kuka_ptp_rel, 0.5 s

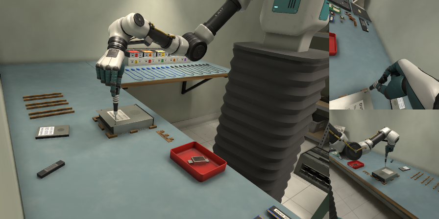R joints 29 19 82 48 -77 -40, 575 -269 959, 9 11 -99, 76 64 14, 2, tips 22 37 124, 18 63 126, 6 45 63, -10 43 56, -21 38 54. Torso joints 456. Base. Camera 968 363 1226, -65 -65 -40, -73 67 9

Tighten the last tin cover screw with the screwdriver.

PTP_REL {A1 0.21, A2 0.14, A3 0.50, A4 0.17, A5 -0.68, A6 0.30}
GRIP(0.0)
